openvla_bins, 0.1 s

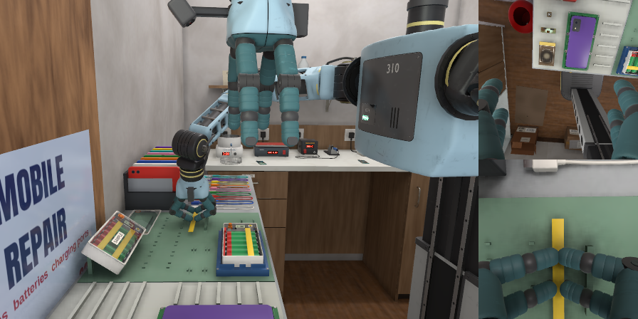R -121 160 927, -2 89 46, 100 1 3, 0, tips 19 -6 109, 19 7 110, -19 9 110, -19 -9 110. L 20 -38 371, -1 98 20, -12 -20 97, 112, tips 19 66 131, 19 -66 131, -19 -66 131, -19 66 131. Base. Camera 351, 1 -98 -20

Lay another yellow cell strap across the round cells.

128 128 128 128 128 128 0 128 128 128 128 127 128 128 126 127 128 130 127 128 128 128 128 128 128 255 128 128 128 128 128 128 128 128 128 128 128 128 128 128 128
